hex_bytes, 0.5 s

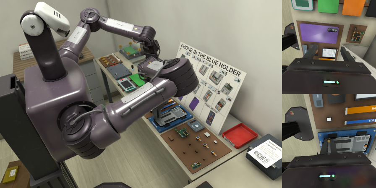R 3 689 755, 0 100 0, 89 0 46, 8. L 3 626 984, 0 100 0, 89 1 46, 81. Base. Camera 723, -7 58 81, 99 11 0

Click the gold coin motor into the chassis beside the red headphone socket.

8018067E67FB80A800E0B800800800800800800438800800800
